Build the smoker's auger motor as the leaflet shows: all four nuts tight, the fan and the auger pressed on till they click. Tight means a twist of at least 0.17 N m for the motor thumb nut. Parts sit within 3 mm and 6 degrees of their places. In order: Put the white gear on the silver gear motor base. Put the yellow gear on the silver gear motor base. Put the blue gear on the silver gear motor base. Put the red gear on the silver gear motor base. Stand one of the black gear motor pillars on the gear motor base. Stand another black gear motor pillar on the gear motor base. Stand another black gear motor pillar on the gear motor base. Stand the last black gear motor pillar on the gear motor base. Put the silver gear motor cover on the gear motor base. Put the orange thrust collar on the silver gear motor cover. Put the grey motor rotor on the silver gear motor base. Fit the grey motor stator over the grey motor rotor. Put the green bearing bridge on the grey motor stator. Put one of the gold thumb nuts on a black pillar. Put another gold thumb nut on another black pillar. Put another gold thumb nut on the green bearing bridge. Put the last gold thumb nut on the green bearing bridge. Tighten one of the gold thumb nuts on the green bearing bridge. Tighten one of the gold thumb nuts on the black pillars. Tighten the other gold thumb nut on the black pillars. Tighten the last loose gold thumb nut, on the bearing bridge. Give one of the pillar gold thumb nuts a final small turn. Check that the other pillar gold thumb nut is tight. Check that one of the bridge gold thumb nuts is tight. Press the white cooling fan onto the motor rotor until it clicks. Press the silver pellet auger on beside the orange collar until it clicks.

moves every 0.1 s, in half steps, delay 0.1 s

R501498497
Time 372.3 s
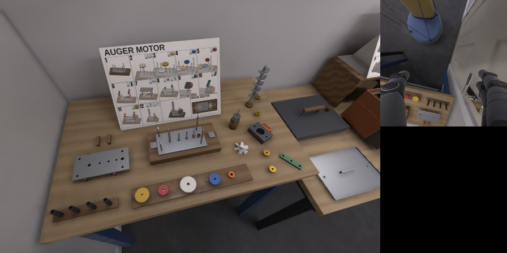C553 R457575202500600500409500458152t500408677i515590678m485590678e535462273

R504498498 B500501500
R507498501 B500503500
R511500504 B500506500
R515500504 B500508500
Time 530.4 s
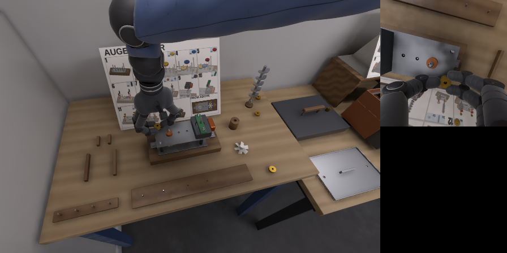C553 R476626342500600500408500460010t500483657i515516659m485515659e574503310

hold
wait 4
R499496498
hold
hold
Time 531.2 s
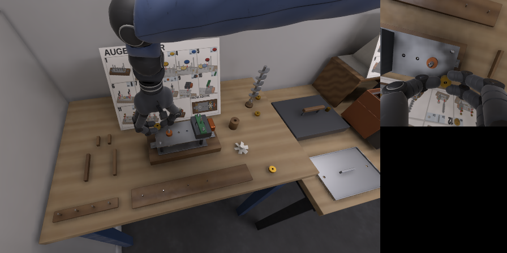C553 R476625342500600500408500460010t500483657i515516659m485515659e574503310

hold
Rt500504500i500495498
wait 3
Rt500503499i500496498
Rt500501499i500498499m500499499
R499500498t500499500i500501500m500501500
Rt500498500i500502500m500502500
Rt500497500i500503500m500503500
Rt500496500i500504500m500504500
Rt500494500i500506500m500506500
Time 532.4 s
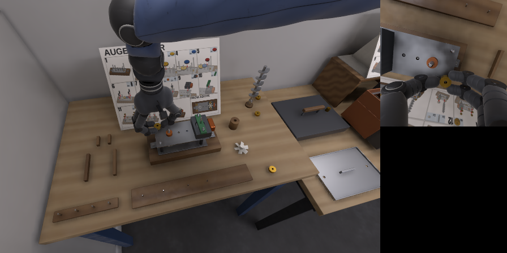C553 R476626343500600500408500460016t500480659i515519659m485518659e574503310

Ri500507501m500505501
Ri500503501
hold
Ri500499500
Ri500499500
R500494496
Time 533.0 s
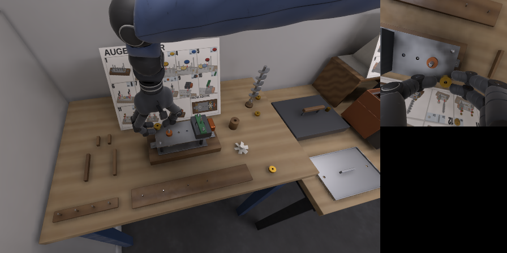C553 R476626343500600500408500460027t500475658i515525660m485523660e574503310

R500480496
R503460497
R529438487500502500500
R564428476500504500500e562432501
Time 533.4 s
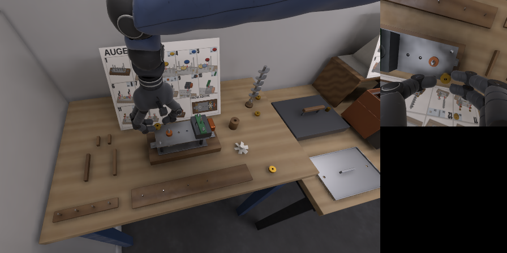C553 R477620342500600500408500460026t500475659i515524660m485523660e576501310

R596446470500508500500e587432502
R613468464499510498500
R621494463499510498500
R622506464497510499500
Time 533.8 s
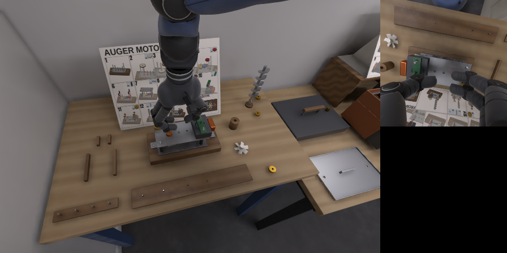C553 R498610335500600501406500466026t500475659i515524660m485523660e595489311

R622514464497512499500e617506502
R622518464499514498500
R620522463499514498500
R620528465497514499500
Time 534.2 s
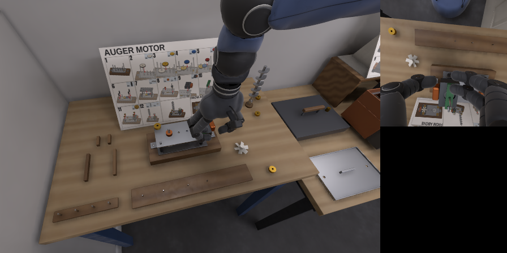C553 R524614328500600501403500474026t500475659i515524660m485523660e622489311

R619532468497514499500e610526485
R620536470499514498500e607524480
R616538469499512498500e606530476
R614544470497512499500e604536473
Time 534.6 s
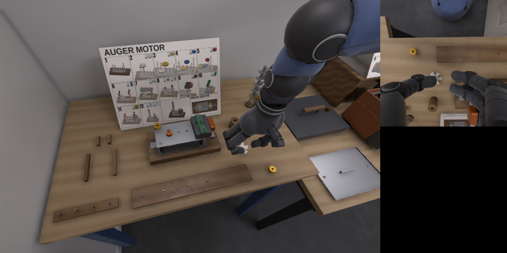C553 R550622321500600501401500484026t500475659i515524660m485523660e647494308

R609550475499510498500
R604554477499508498500
R576546483499506498500e570546475
R546534490500504500500e541540484
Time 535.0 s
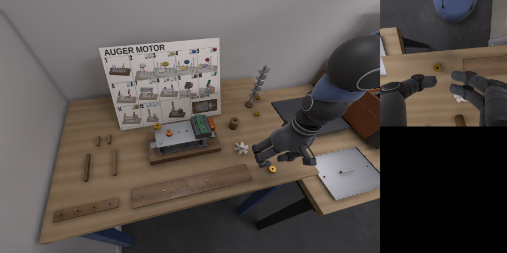C553 R574633316500600500400500492026t500475659i515524660m485523660e668502301

R519520494
R503504497
hold
hold
